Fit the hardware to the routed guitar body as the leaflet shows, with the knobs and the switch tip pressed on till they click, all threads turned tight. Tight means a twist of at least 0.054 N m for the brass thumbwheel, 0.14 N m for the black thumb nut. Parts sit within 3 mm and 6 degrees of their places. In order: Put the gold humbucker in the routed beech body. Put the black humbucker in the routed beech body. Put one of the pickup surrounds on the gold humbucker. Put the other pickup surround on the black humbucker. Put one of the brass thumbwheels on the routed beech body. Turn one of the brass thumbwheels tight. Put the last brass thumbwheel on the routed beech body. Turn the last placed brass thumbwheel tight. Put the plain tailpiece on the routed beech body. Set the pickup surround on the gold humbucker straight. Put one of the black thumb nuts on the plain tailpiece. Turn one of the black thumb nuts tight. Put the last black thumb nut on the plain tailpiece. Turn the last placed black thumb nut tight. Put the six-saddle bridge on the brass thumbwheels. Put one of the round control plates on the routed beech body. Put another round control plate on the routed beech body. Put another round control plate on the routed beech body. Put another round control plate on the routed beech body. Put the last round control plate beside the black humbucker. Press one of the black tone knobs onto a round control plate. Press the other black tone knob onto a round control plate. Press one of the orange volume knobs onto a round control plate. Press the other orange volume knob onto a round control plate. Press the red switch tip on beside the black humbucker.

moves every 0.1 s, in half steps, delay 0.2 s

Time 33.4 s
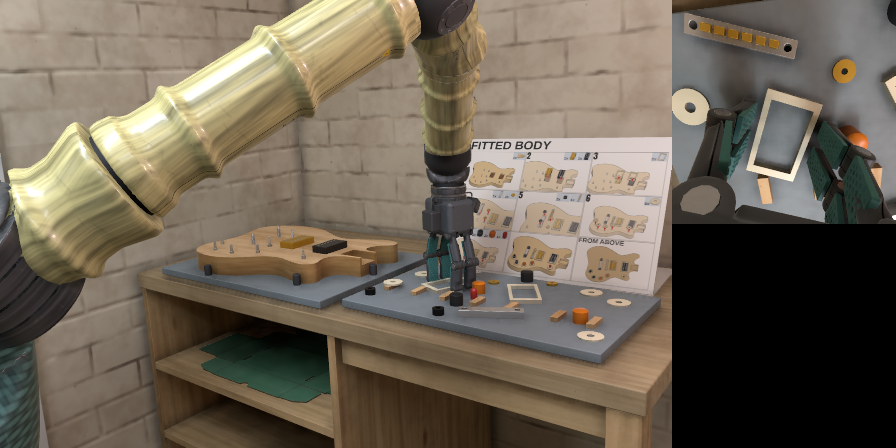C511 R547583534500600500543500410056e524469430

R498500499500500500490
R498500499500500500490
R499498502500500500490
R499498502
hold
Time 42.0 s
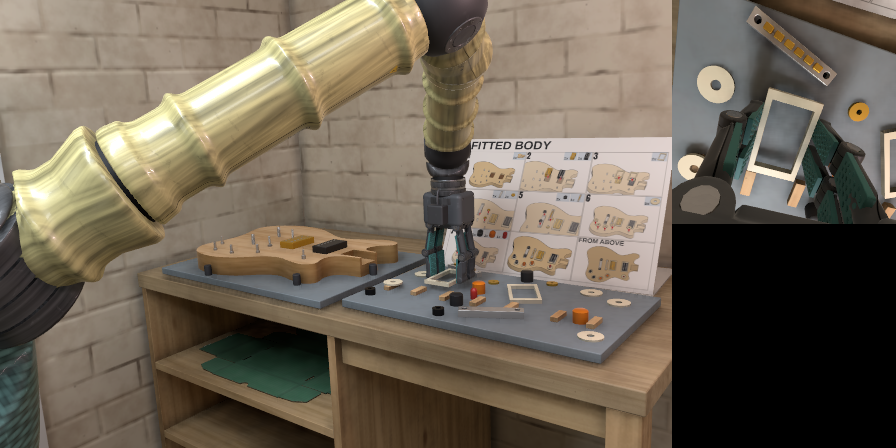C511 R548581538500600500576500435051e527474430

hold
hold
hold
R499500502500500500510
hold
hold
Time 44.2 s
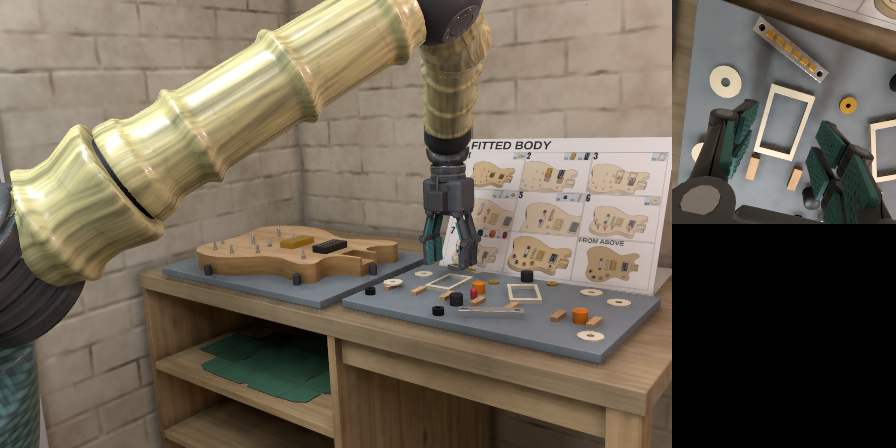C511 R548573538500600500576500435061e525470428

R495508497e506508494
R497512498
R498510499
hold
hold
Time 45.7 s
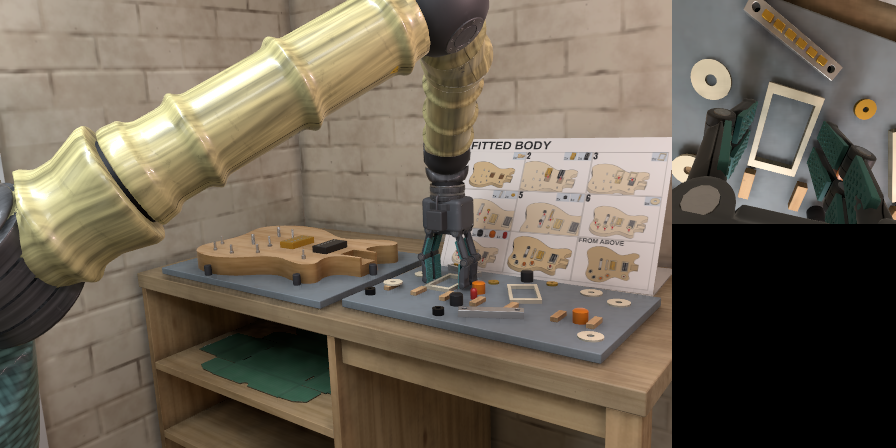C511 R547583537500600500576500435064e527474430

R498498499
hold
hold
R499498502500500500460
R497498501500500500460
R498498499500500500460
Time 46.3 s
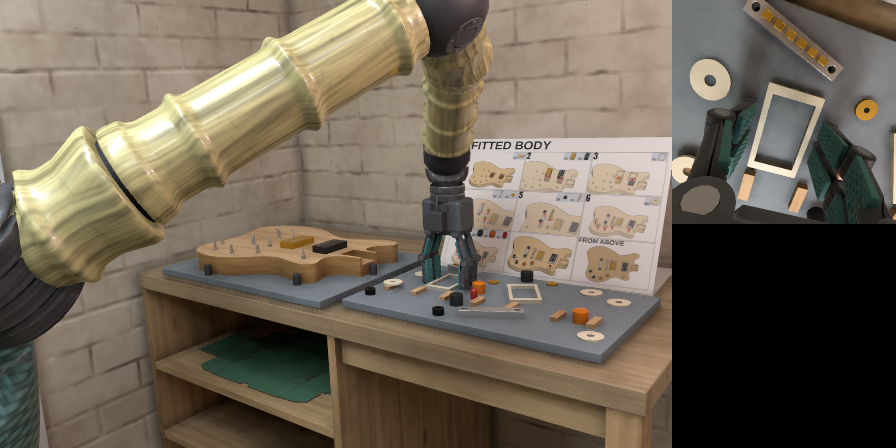C511 R547583537500600500576500435064e527474430

R498500499500500500460
R500500500500500500490
R500498500500500500490
R499498502500500500490
hold
R498500499
R498500499
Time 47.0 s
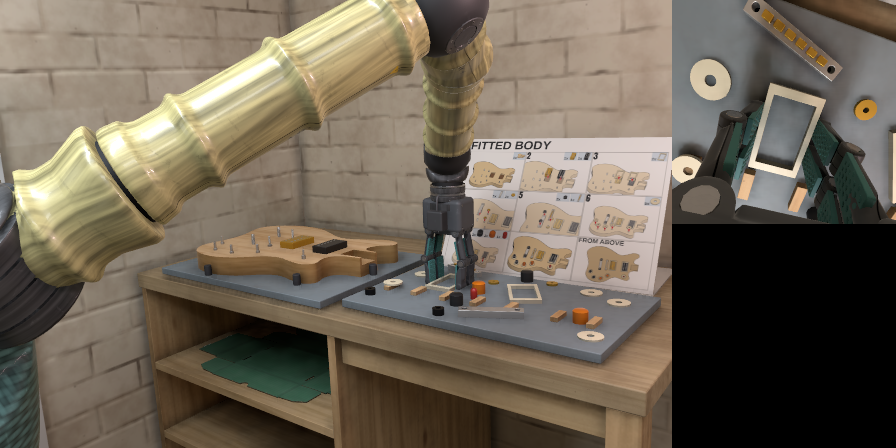C511 R547583537500600500576500435051e526473430

hold
hold
hold
R499486502
R497468501e499492487
R497446501e497484483
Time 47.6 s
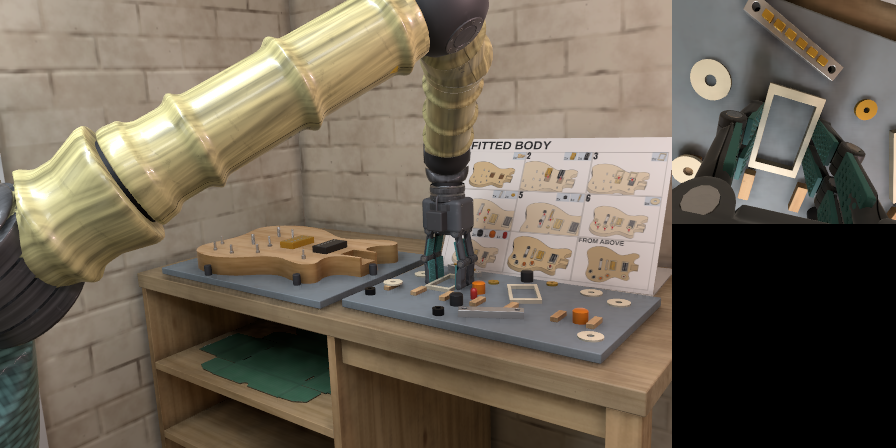C511 R547582537500600500576500435051e526473430

R493432503e490476486
R475424520e482468502
R454428537e473466523
R436452554497500498500e468470546
R423478562e467478562
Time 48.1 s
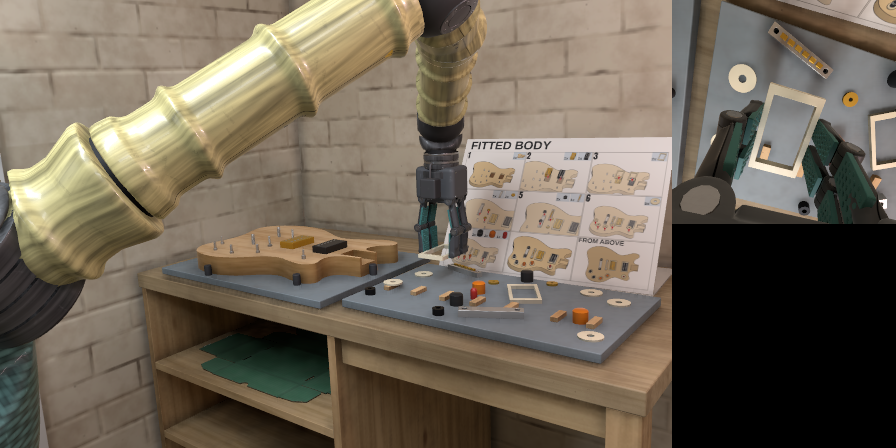C511 R542565541500600500576500435051e523466429

R421496565496500499500e467484569
R421498565e466490571
R418500566497500501500e464494570
R417500565498500499500e461496570
R418498566498500499500e460496569
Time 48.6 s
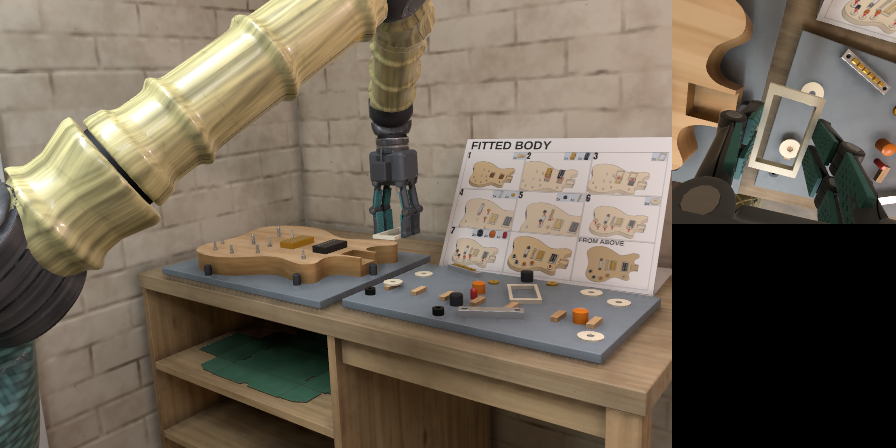C511 R520562558501600496576497435051e513462448

R421498566497500501500e458500571
R420500564497500501500e456502571
R421500566497500498500e452504569
R418500566e450508570
R418500566498500499500e449510567
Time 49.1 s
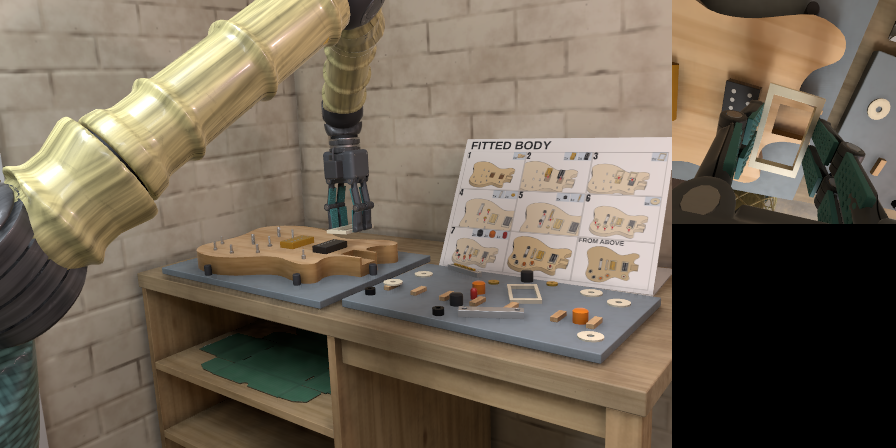C511 R498562577502600493576494435051e500462468

R422500564497500501500e449514567
R424504560497500501500e448516564
R436512554498500499500e454518556
R449516541e465520546
R467518524500498500500e480516527
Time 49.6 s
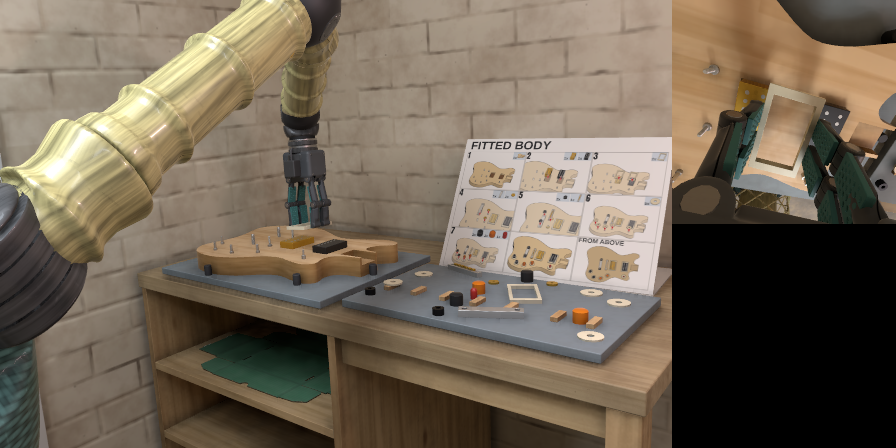C511 R477563594503599490575491435051e486466486

R483518511e492512516
R494512506
R499504502
hold
hold
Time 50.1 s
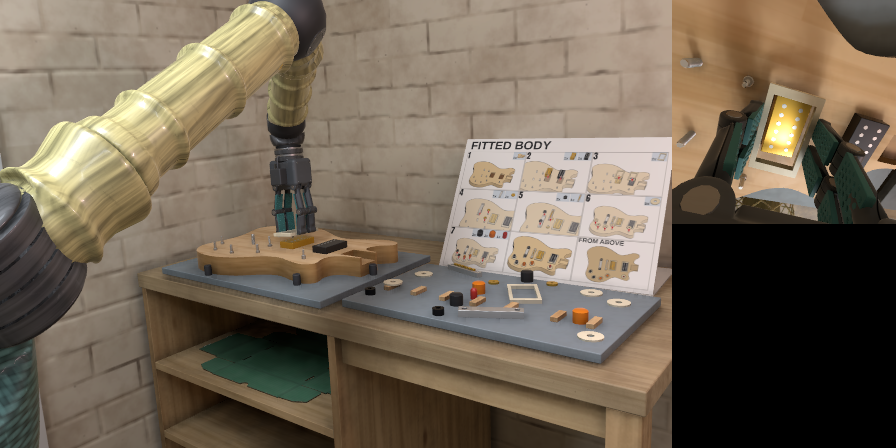C511 R473567597503599490576491436051e483469490

R501504498500502500500
R501510498
R500510500
R500506500
R501502496
R500502493
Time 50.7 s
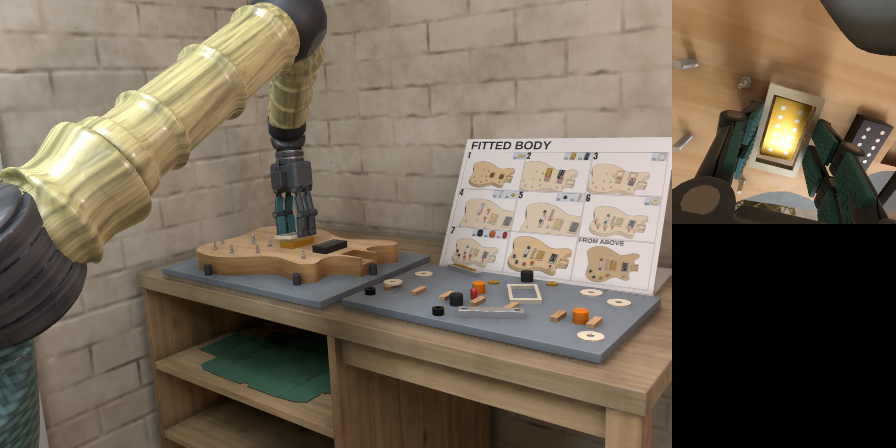C511 R473569597503599490575491435051e483469490

R500502493506500502500
R501504496511500502500
R501504496512500503500
R499508497512500503500
R500512500
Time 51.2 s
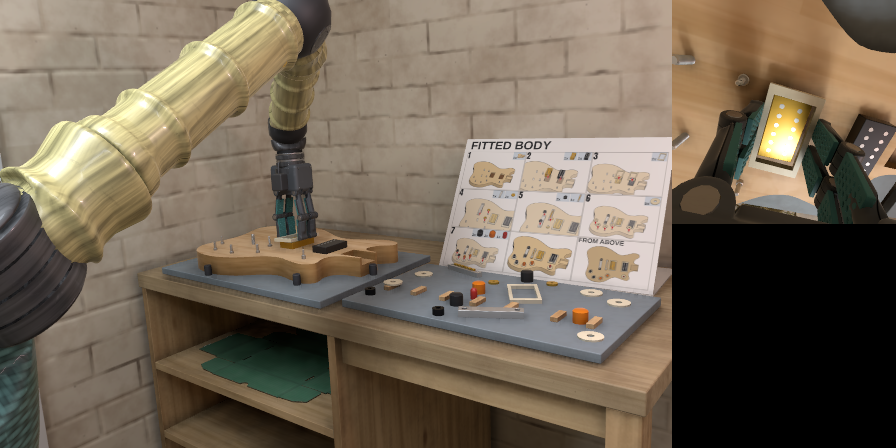C511 R473570596501600495576496435051e486467486

R501516503
R499514502
R500508500
hold
hold
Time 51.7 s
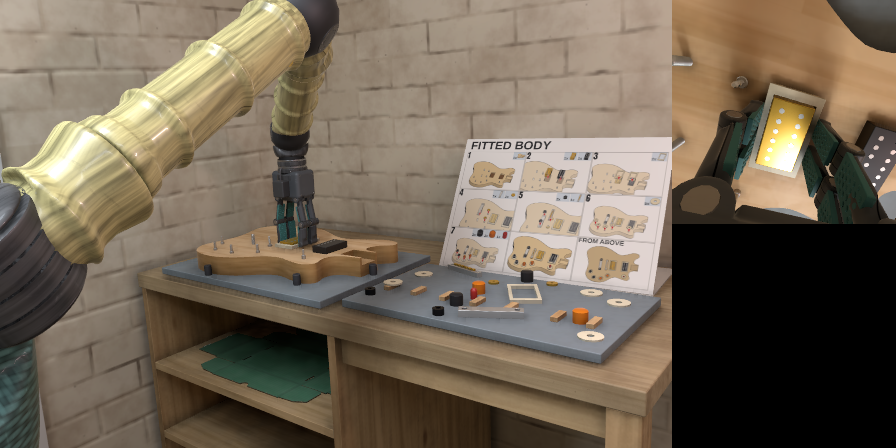C511 R473573596500600499576500435051e487468486

hold
R498500499500500500510
R498500499
hold
hold
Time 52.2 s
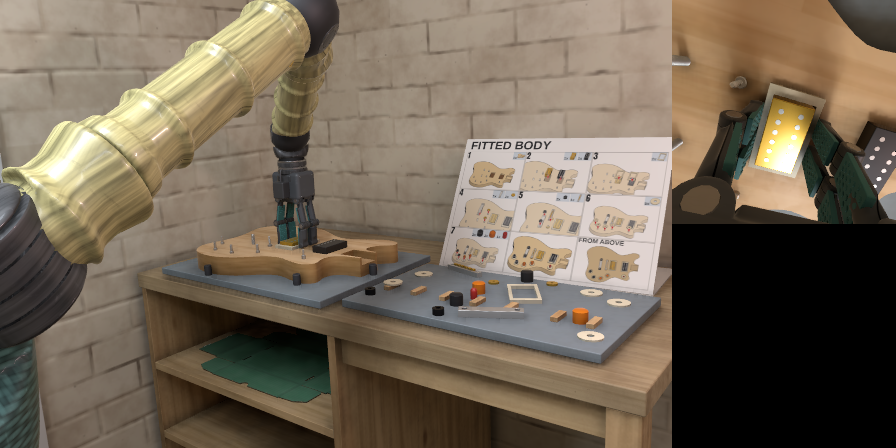C511 R473573596500600500576500435061e487468486

hold
hold
R500486500e503498495
R501470498e504492491
R510454492e506480480
R522446481e514474468
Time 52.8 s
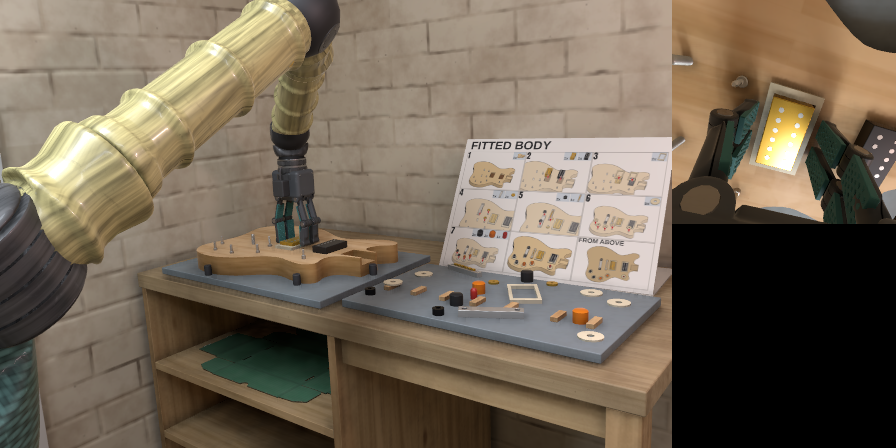C511 R473570596500600500576500435061e488467485

R548460460500494500500e532478451
R572482442500488500500e548486438
R583494435500488500500e555494434
R582498434500488500500e555498434
R579500434500488500500e551500433
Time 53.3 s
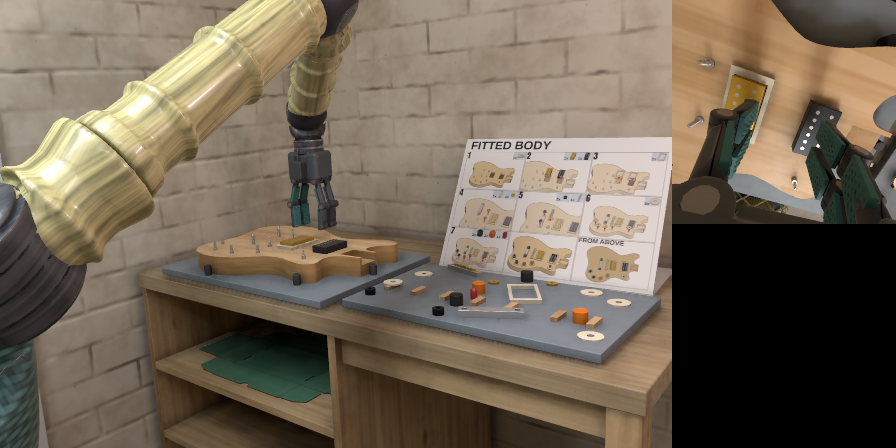C511 R488562584500600500580500440061e498462471

R580500436500488500500e548502434
R582500434500488500500e546504434
R581500436498488499500e543506435
R580498436498488499500e542508436
R579498434500488500503e539510433
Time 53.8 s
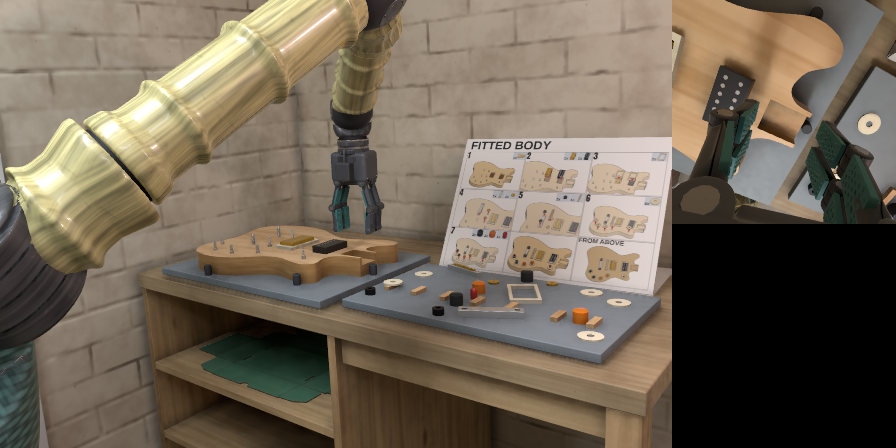C511 R511562566500600501586500450061e511463452

R580500433500490500500e537512433
R582500434498490499500e534514436
R580498436498488499500e532514437
R578500436500488500500e530518436
R579500434500488500500e529520438
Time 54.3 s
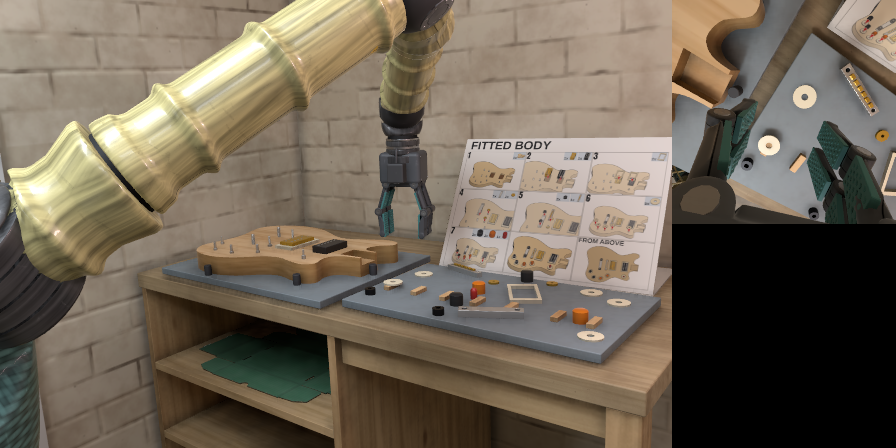C511 R533562548500600500591500460064e522467434

R582500434498488499500e525520440
R580500436498490499500e523520443
R580498436498490499500e521520442
R579500434501488498500e520522444
R578506436501488498500e517524449
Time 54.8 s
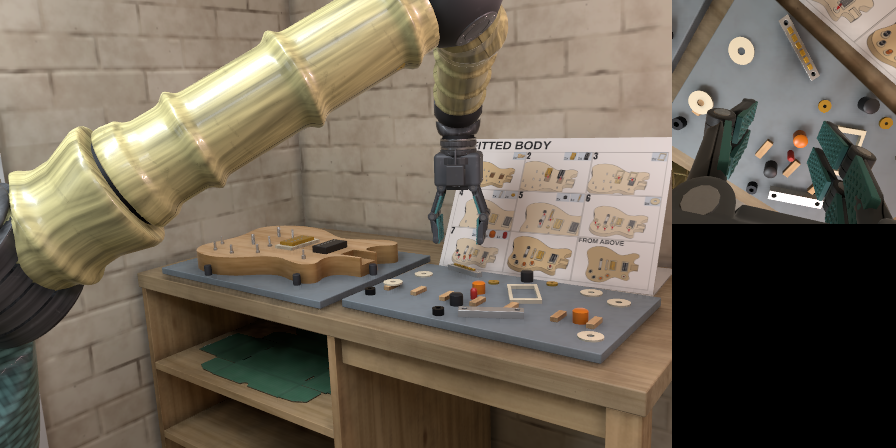C511 R556562530499600500595501470064e529473417

R569516442498488499500e516526460
R557526454498490499500e514526471
R541538467498494499500e512526482
R526546479
R514540490
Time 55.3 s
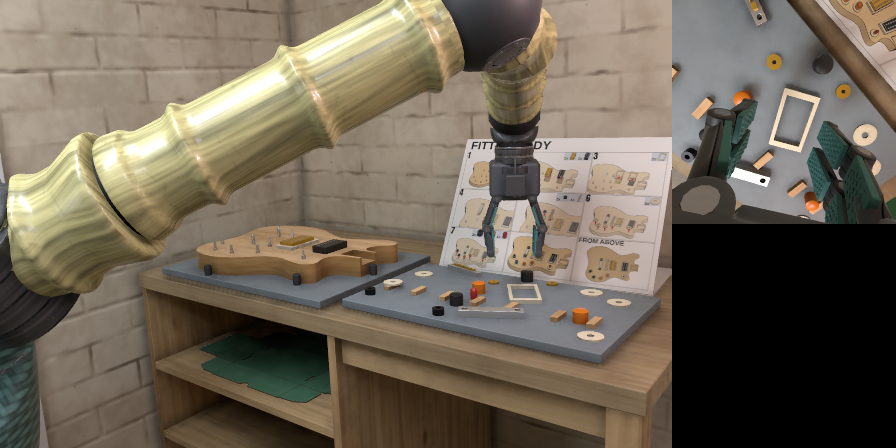C511 R574568516500600500598500479064e534480406

R504528498
R497514501
hold
hold
hold
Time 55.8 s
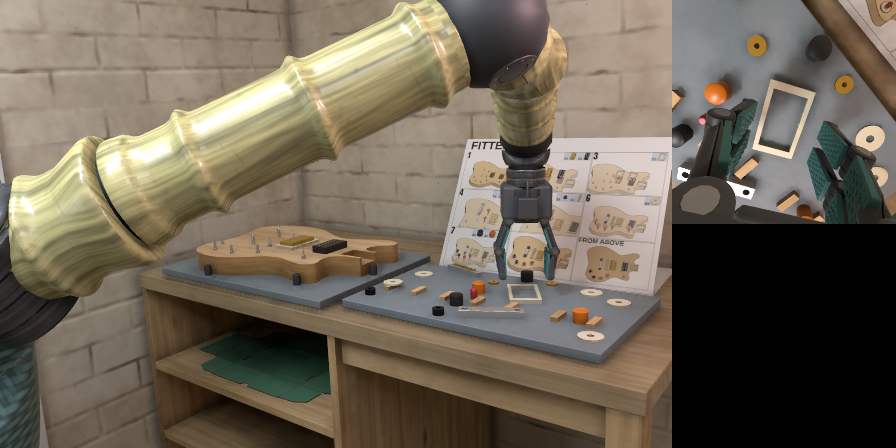C511 R576575514500600500598500479064e535483406

hold
hold
R497498501
hold
R497498501
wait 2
R497510501
R497522501
R497530501
R499528502
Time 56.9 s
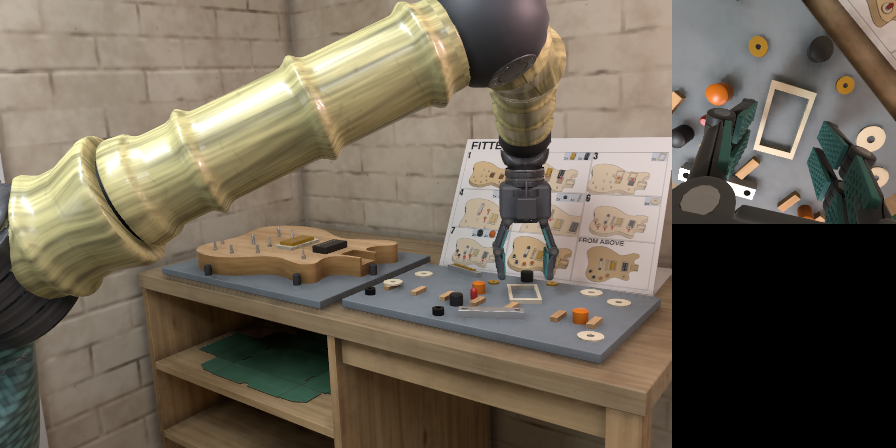C511 R575576514500600500598500479064e535483407

R497522501
R497516501
R498508499
R500502500
hold
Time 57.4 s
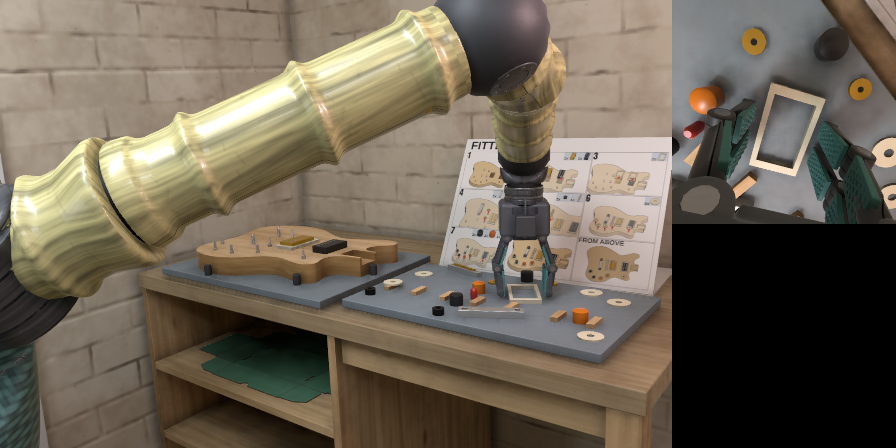C511 R575583514500600500598500480064e535485408

hold
R497498501500500500460
R498498499500500500460e503506495
R500498500501500498460
R500500500501500498490
